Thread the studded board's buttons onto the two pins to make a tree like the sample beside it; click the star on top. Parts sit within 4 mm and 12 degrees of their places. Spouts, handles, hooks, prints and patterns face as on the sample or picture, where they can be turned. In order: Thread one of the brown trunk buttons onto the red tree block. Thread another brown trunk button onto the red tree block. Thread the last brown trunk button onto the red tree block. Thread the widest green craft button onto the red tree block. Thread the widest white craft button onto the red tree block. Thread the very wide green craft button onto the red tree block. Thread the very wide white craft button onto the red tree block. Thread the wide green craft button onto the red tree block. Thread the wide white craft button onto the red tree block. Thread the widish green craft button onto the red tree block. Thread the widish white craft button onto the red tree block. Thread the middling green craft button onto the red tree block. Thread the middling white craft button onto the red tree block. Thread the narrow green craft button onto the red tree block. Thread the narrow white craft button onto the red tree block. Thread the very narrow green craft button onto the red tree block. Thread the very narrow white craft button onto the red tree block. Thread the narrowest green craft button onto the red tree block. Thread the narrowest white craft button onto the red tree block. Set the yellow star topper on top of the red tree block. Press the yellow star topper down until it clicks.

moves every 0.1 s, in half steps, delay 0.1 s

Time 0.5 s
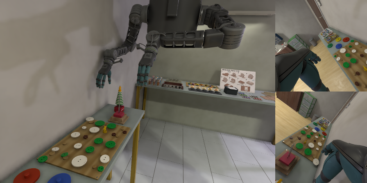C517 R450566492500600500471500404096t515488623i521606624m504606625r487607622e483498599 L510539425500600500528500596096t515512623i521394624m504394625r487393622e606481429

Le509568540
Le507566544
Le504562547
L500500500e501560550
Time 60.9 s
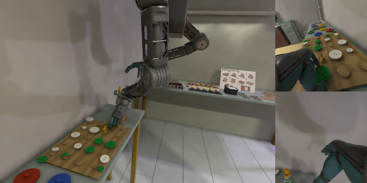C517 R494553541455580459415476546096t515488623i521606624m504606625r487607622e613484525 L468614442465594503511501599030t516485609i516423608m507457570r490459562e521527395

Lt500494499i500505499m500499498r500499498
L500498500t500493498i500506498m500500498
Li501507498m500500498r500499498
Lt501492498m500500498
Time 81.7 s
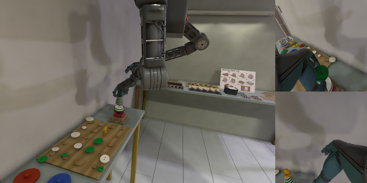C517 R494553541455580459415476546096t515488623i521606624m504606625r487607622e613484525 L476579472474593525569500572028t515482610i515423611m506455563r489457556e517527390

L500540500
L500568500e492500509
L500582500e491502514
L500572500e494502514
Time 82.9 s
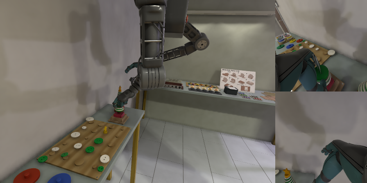C517 R494553541455580459415476546096t515488623i521606624m504606625r487607622e613484525 L476597472473593525569500572028t515482610i516423611m506455563r489457556e516527393

Lt499522514i498475511m500502508r501501505
Lt499527506i500479504m500501509r500500507
Lt502520500i502492500r500501506
Lt500510498i502497499r500501505
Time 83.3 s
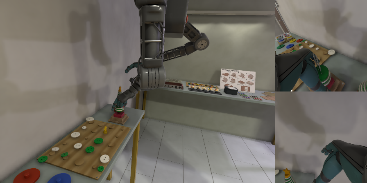C517 R494553541455580459415476546096t515488623i521606624m504606625r487607622e613484525 L476598472474593525569500572064t515506624i514397624m506457572r490458562e516527393

Lr500502503
Li500498500
L503498497t499492502i499507502
L511488485t500483502i500519502
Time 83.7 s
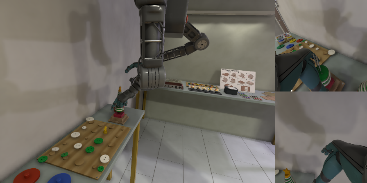C517 R494553541455580459415476546096t515488623i521606624m504606625r487607622e613484525 L476598472474593525569500572071t515512623i515394624m506457574r490460566e516527393

L516476470i500516501
L498462443500502500500t500490500i500511500
L465454424500504500500t500492499
L422466428500508500500t500497499i500504500e461492417
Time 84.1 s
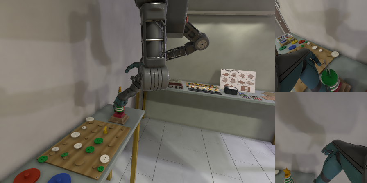C517 R494553541456580459415476546096t515488623i521606624m504606625r487607622e613484525 L477592464474593525570500571044t515495625i515414626m506457574r490460566e517527386

L391490450501510501500t500497500i500503500e441494443
L371514473500510503500t500498500i500503500e434496474
L373534484500510503500t500491500i500508500m500500498r500499498e435498496
L383556495500508500500t500498500i500502500m500500501r500499500e440500514
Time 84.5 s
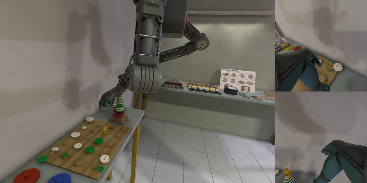C517 R494553541455580459415476546096t515488623i521606624m504606625r487607622e613484525 L458590455475593527574501567039t515491624i515417626m506457574r490460566e507525373

L395572500500508500500i500498500m500500501r500500501e445500528
L428574503t500503500e460502533
L462566502501504501500
L487542501
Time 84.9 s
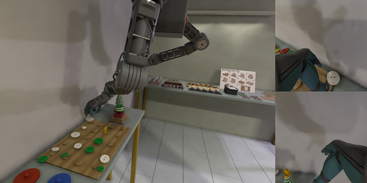C517 R494553541455580459415476546096t515488623i521606624m504606625r487607622e613484525 L436603455476593528577501563036t515488624i515418626m506457574r490460566e496525378

L496516501
hold
L503500500
hold
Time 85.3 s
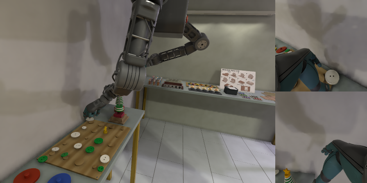C517 R494553541455580459415476546096t515488623i521606624m504606625r487607622e613484525 L435609455476593529578501562037t515489624i515418626m506457574r490460566e495526381

hold
L489506515
L479516527
L475528533
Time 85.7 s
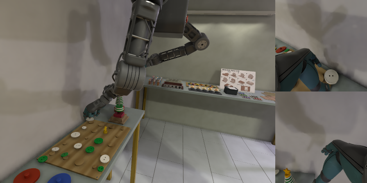C517 R494553541456580459415476546096t515488623i521606624m504606625r487607622e613484525 L434609456476593529578501562037t515489624i515418626m506457574r490460566e495526382

L482536524
L491534514
L495522507
L500512497
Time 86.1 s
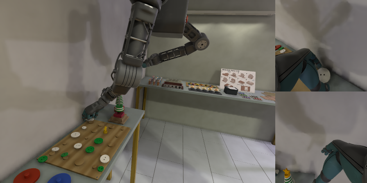C517 R494553541455580459415476546096t515488623i521606624m504606625r487607622e613484525 L430615461476593529578501563037t515489624i515418626m506457574r490460566e492526391

hold
L500500500
hold
hold
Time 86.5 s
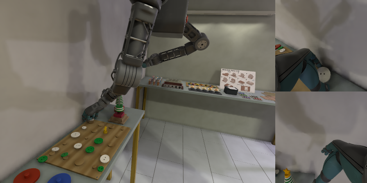C517 R494553541455580459415476546096t515488623i521606624m504606625r487607622e613484525 L430617461476593529578501563037t515489624i515418626m506457574r490460566e492526392

hold
Lt500489500i500511500
L500502500t500495500i500504500r500500499
Lt500496500i500503500
Lt500497499i500505499
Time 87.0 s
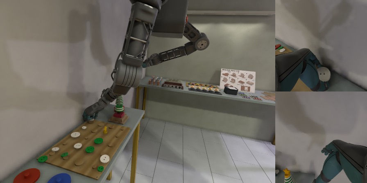C517 R494553541455580459415476546096t515488623i521606624m504606625r487607622e613484525 L430617461476593529578501562030t515484625i515422626m506457574r490460566e492526392

Lt500492499i501511498m500500497r500500498
Lt501486498i502516497r500500497
Lm500500497r500500497
Lt501484498m500500497r500500497
Li501514498m500500497r500500497
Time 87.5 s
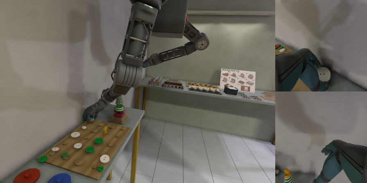C517 R494553541455580459415476546096t515488623i521606624m504606625r487607622e613484525 L430617461476593529578501562028t515484624i516425625m506457571r490460563e492526392

Lm500500497
L500496500m500500497r500499497
L500486500
L500474497m500500497r500499497
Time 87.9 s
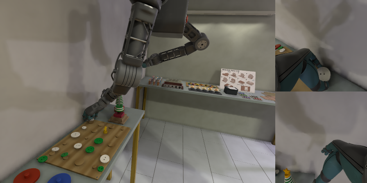C517 R494553541455580459415476546096t515488623i521606624m504606625r487607622e613484525 L430617461476593529578501563028t515483624i515424625m506457567r490459560e492526392

L499460499
L500464500e497498479
L500480503m500499498r500499499
L500494500
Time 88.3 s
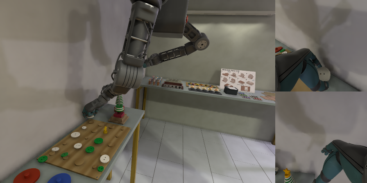C517 R494553541456580459415476546096t515488623i521606624m504606625r487607622e613484525 L430610461476593529578501563028t515483624i515424625m506457565r490458557e493526388

hold
hold
L509478498
L520452495500504500500
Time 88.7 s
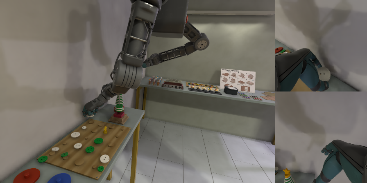C517 R494553541455580459415476546096t515488623i521606624m504606625r487607622e613484525 L430610461476593529578501563028t515483624i515424625m506456563r490458556e492526387

L537426496500514500500
L548414497499524499500e510490430
L559410501500530497500e507486427
L564414502501534499500e505482431
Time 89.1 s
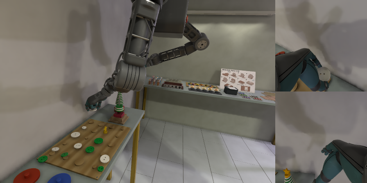C517 R494553541456580459415476546096t515488623i521606624m504606625r487607622e613484525 L437596460479593530583501555028t515483624i515424625m506456563r490458556e495525377

L572420508501536499500e504482438
L576426510501538499500
L581434513501538499500
L588444515501536499500
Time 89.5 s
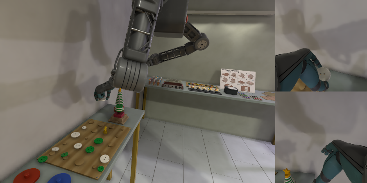C517 R494553541455580459415476546096t515488623i521606624m504606625r487607622e613484525 L452579462488593535594499533028t515483624i515424625m506456563r490458556e496522364

L594460518500530500500e511494479
L588476518500524500500
L569494514500514500500
L546506507501506499500
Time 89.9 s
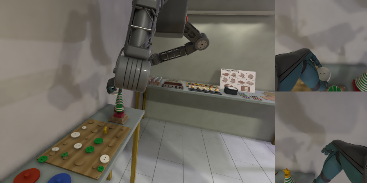C517 R494553541456580459415476546096t515488623i521606624m504606625r487607622e613484525 L468571465496593537599499513028t515483624i515424625m506456563r490458556e498520359

L522508504
hold
hold
hold
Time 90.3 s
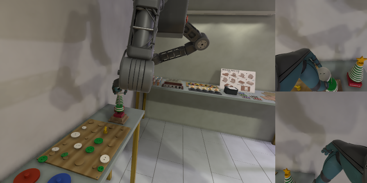C517 R494553541456580459415476546096t515488623i521606624m504606625r487607622e613484525 L477571466498593537600499509028t515483624i515424625m506456563r490458556e501520359

L496508517501502501500
L495516531504504502500
L497516530
L498512515
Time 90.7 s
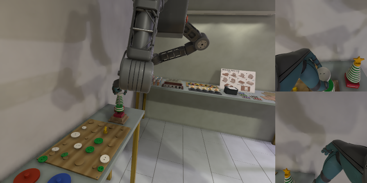C517 R494553541455580459415476546096t515488623i521606624m504606625r487607622e613484525 L476573470498592539600499507028t515483624i515424625m506456563r490458556e501521362

L500510506
L500508503
L500508500
L499508499
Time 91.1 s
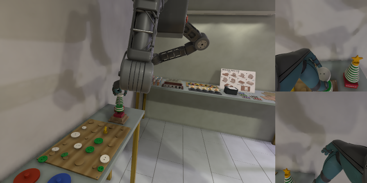C517 R494553541455580459415476546096t515488623i521606624m504606625r487607622e613484525 L476575472498592539600499507028t515483624i515424625m506456563r490458556e501522364

L499506499
hold
hold
hold
L500518500e494500503
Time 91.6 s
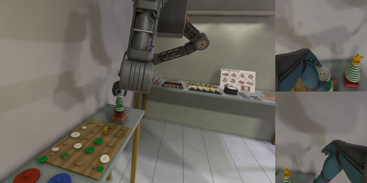C517 R494553541455580459415476546096t515488623i521606624m504606625r487607622e613484525 L476576471498592539600499507028t515483624i515424625m506456563r490458556e501522364

L500538500e495500507
L500562500e499504511
L503576500e505506514
L501566499e502506514
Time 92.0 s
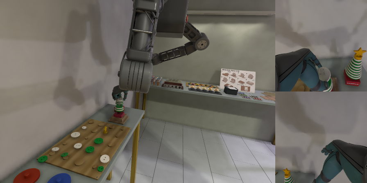C517 R494553541455580459415476546096t515488623i521606624m504606625r487607622e613484525 L476586471498592539600499507028t515483624i515424625m506456563r490458556e501522365

L501544499
L500522500
hold
hold
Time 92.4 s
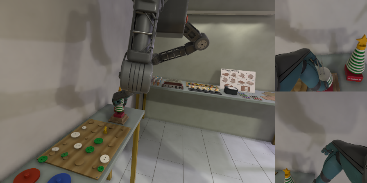C517 R494553541455580459415476546096t515488623i521606624m504606625r487607622e613484525 L476594471498592539600499507028t515483624i515424625m506456563r490458556e501523367

hold
Lt500487498i501513498m500499500r500499500
Lt500496500i500502501m500500501
Lt500508502i500486502m500501505r500501503
Lt500522500i500478500m500502508r500503506
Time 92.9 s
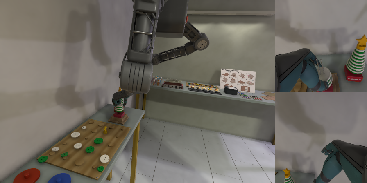C517 R494553541455580459415476546096t515488623i521606624m504606625r487607622e613484525 L476594471498592539600499507030t515483625i515422626m506455564r490457556e501523367

Lt500525498i500476497m500501508r500501507
Lt500519497i500484496m500500506r500501506
Lt500511498r500501505
hold
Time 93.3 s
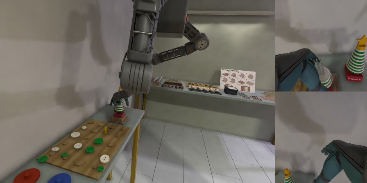C517 R494553541455580459415476546096t515488623i521606624m504606625r487607622e613484525 L476594471498592539600499507065t515507624i515397624m506457572r490459563e501523367

Lr500500501
L500498497t500492501i500508502
L501492486t500488501i500519497
L499486469t500486500
L496484439499494501500t500489496i500514488
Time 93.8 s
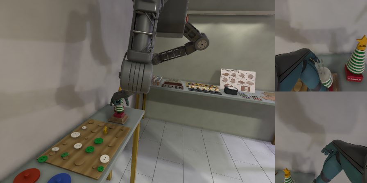C517 R494553541455580459415476546096t515488623i521606624m504606625r487607622e613484525 L476593471498592539600499507059t515505624i515405625m506457574r490460566e501523366

L492486413499486501500t500488490i500505493e502470434
L492496395497478500500t500489484i500504492e507466430
L485506390497472500500t500492490i500501497e511466437
L486516392497466500500t499498502i501506494m500500499r500500499e517470447
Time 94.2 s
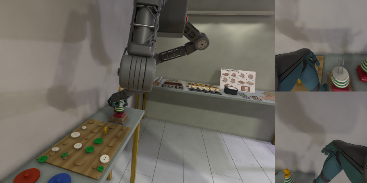C517 R494553541456580459415476546096t515488623i521606624m504606625r487607622e613484525 L474590454494592538599500516036t516488614i515419614m506457574r490460566e502518354

L485520396497462500500t500500499i501502496m500500501r501500500e515474457
L485526399497462500500t500499499i500500501m500500501r501500500
L483528400496462498500t500495496i500502502m500500498r500500498
L483532400496462498500t500501500i500500499m500499500r499500500
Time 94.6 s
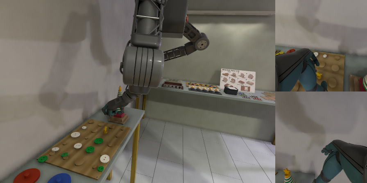C517 R494553541456580459415476546096t515488623i521606624m504606625r487607622e613484525 L471594432485593534592500540031t515485611i516422609m506457574r491460566e505512344

L482536401496464498500t500499501i501504497m500500499r499500500e507482478
L479542401497468500500t500496501i501505497m500500497r500500498e500484482
L477548405497472500500t501492498i501507498r500500497e498488486
L480548427497480500500t500502497i499495501m500500502r500500502
